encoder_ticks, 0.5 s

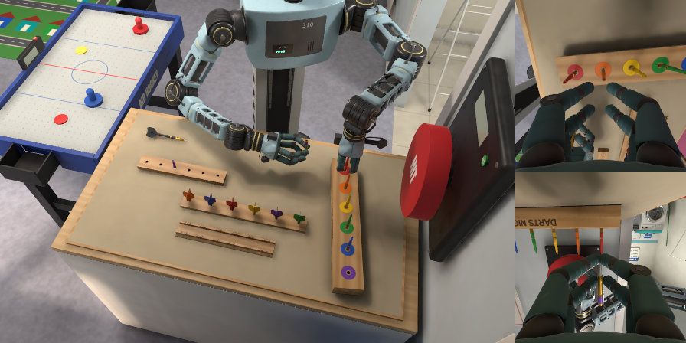R joints 6 39 -25 116 -77 38 26, 453 -33 119, 34 93 -12, -94 34 -1, 0, tips 18 -7 130, 19 6 131, -19 11 132, -19 -10 132. L joints 93 15 -84 66 90 -98 -149, 554 67 169, -1 1 -100, 94 -34 -1, 16, tips 18 16 131, 19 -16 131, -19 -16 131, -19 15 131. Torso joints 644. Base. Camera 1230 -305 1142, -58 9 -81, 16 99 0
2113,2490,1763,3363,1171,2485,2342,0,18,-7,130,19,6,131,-19,11,132,-19,-10,132,3110,2222,1092,2799,3071,930,351,16,18,16,131,19,-16,131,-19,-16,131,-19,15,131,644,0,0,2048

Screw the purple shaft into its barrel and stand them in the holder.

2093,2507,1798,3361,1214,2508,2311,0,18,-5,129,19,2,129,-19,4,129,-19,-3,129,3110,2221,1092,2799,3070,930,351,16,18,17,131,19,-16,131,-19,-16,131,-19,15,131,644,0,0,2048
